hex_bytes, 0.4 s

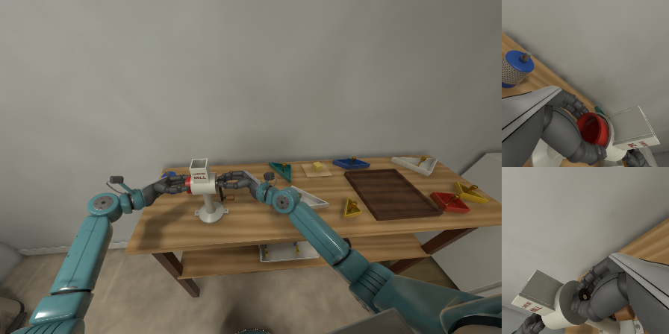R -98 409 396, -100 3 -7, -6 25 97, 17, tips 15 29 124, 22 60 125, 4 63 125. L -209 411 387, 100 -1 7, 6 -38 -92, 59, tips 16 -10 125, 21 -83 126, 4 -84 125. Base. Head -14 41. Camera 583, 0 66 75, 100 0 0

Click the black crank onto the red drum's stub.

800800800800800800FC28008008008008008008008008007FF7FF7F580080080046A7F98068018017EA8017FF7F7801800800800800800
